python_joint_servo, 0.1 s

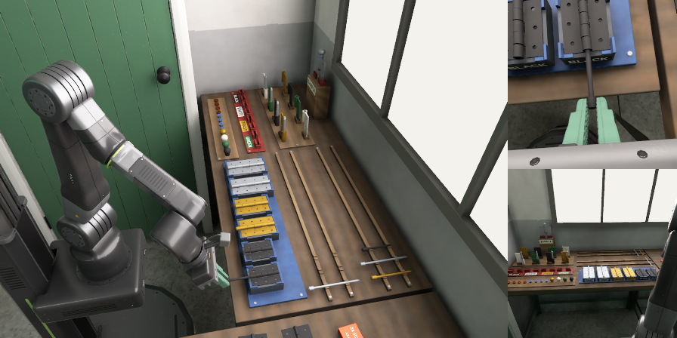R joints 32 18 107 24 35 -49, 411 -229 37, 44 0 -90, -1 -100 -1, 9. Torso joints 359. Base. Camera 398 -806 881, 13 76 -64, 98 -18 -2
arm.servo_j([0.561, 0.310, 1.870, 0.423, 0.609, -0.854])
arm.gripper.move(0.009)
torso.move(0.359)
base.move(0.000, 0.000, 0.000)

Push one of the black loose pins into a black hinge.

arm.servo_j([0.521, 0.345, 1.825, 0.396, 0.604, -0.795])
arm.gripper.move(0.000)
